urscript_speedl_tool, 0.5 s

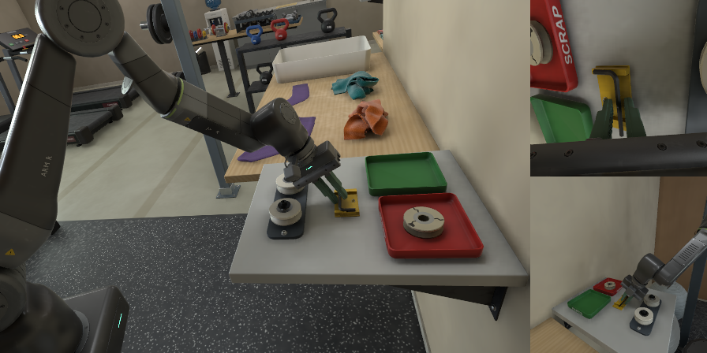R 83 445 593, 49 87 -9, -85 50 16, 14. Camera 467, -10 52 85, 98 19 0

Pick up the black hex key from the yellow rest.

speedl(in_tool([0.000, -0.002, -0.002, 0.00, 0.00, 0.00]), a=5)
rq_move(254)
